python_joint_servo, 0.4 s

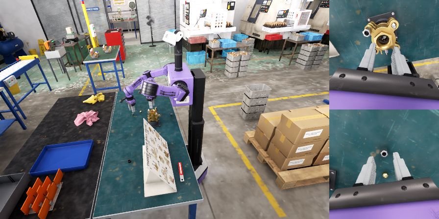R joints 69 29 99 94 -74 -108 -121, 496 -77 68, 0 0 -100, 63 -78 0, 40. L joints 124 36 66 139 -49 -82 -83, 293 80 195, 0 0 -100, -35 -94 0, 36. Torso joints 819. Base. Camera 236 1339 982, -3 -83 -55, -100 8 -6
right.servo_j([1.199, 0.512, 1.719, 1.637, -1.292, -1.890, -2.111])
right.gripper.move(0.040)
left.servo_j([2.171, 0.636, 1.157, 2.423, -0.860, -1.429, -1.454])
left.gripper.move(0.036)
torso.move(0.819)
base.move(0.000, 0.000, 0.000)

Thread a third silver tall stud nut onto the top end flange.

right.servo_j([1.199, 0.513, 1.720, 1.638, -1.292, -1.889, -2.111])
left.servo_j([2.303, 0.463, 1.111, 2.428, -0.820, -1.243, -0.842])
